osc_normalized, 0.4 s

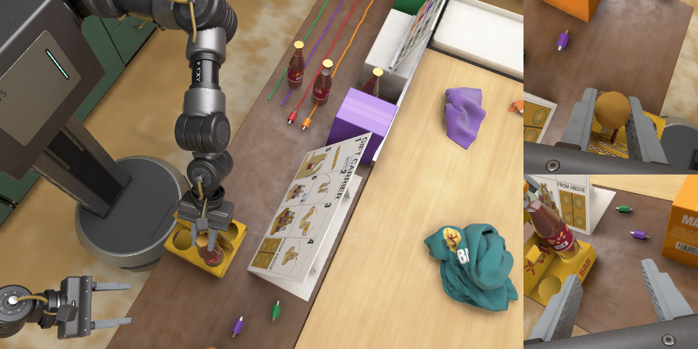R 510 -296 277, 63 43 -64, 57 -82 0, 58. L 589 -105 256, 9 -55 -83, -99 -17 0, 28. Base. Camera 800 -214 1125, -18 34 -92, 89 45 -1

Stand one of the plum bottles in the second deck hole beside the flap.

[0.000, 0.000, 0.000, 0.000, 0.000, 0.000, -0.05, 0.002, 0.003, -0.042, 0.000, 0.000, 0.000, 1.00, 0.000, 0.000, 0.000]
